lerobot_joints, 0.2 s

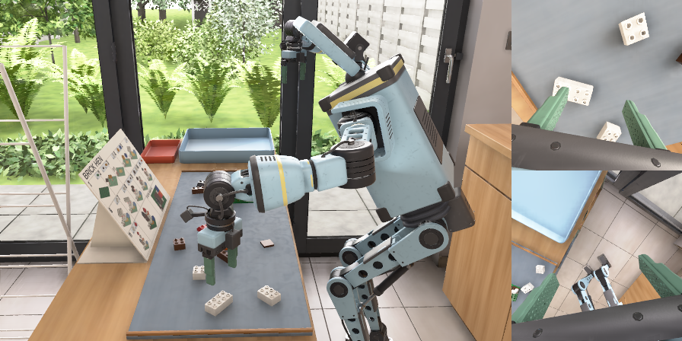R joints 152 55 -87 99 -67 115 -109, 459 -320 1110, 0 0 -100, -38 -93 0, 110. L joints 105 105 -83 78 96 -82 -37, 283 746 839, 0 1 -100, -18 -98 -1, 75. Torso joints 338. Base. Camera -136 1547 1446, 36 -86 -36, -92 -38 0
{"right_j1.pos": 152.5, "right_j2.pos": 55.5, "right_j3.pos": -86.9, "right_j4.pos": 98.8, "right_j5.pos": -66.7, "right_j6.pos": 114.7, "right_j7.pos": -108.8, "right_grip.pos": 100, "left_j1.pos": 105.4, "left_j2.pos": 104.6, "left_j3.pos": -83.4, "left_j4.pos": 78.2, "left_j5.pos": 95.6, "left_j6.pos": -81.6, "left_j7.pos": -36.8, "left_grip.pos": 68, "t1.pos": 337.9, "forward.pos": 0.0, "left.pos": 0.0, "turn_left.pos": 0.0}

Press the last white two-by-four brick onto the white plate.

{"right_j1.pos": 152.5, "right_j2.pos": 55.5, "right_j3.pos": -86.9, "right_j4.pos": 98.8, "right_j5.pos": -66.7, "right_j6.pos": 114.7, "right_j7.pos": -108.8, "right_grip.pos": 100, "left_j1.pos": 104.4, "left_j2.pos": 102.8, "left_j3.pos": -85.6, "left_j4.pos": 69.7, "left_j5.pos": 97.8, "left_j6.pos": -79.3, "left_j7.pos": -46.4, "left_grip.pos": 68, "t1.pos": 337.9, "forward.pos": 0.0, "left.pos": 0.1, "turn_left.pos": 0.0}
